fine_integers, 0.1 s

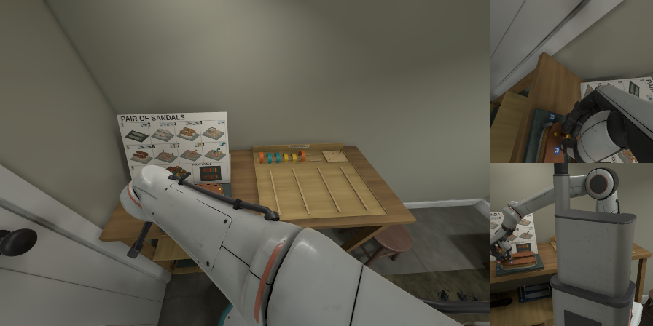R 41 585 874, 35 4 -94, -29 95 -7, 12, tips 21 50 177, 34 84 179, 9 83 177, -14 60 87, -31 57 78. Base. Head 43 46. Camera -2 213 1389, 51 47 -72, 68 -73 0
4064,58466,87381,-4281,27529,-171,1216,2099,5017,17677,3412,8424,17855,914,8304,17745,-1404,5987,8671,-3088,5747,7805,0,0,0,7496,8038

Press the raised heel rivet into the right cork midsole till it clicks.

4075,58476,87540,-4281,27529,-171,1256,2108,4962,17677,3415,8349,17855,912,8354,17748,-1405,6033,8971,-3071,5701,8085,-3,9,0,7493,8038
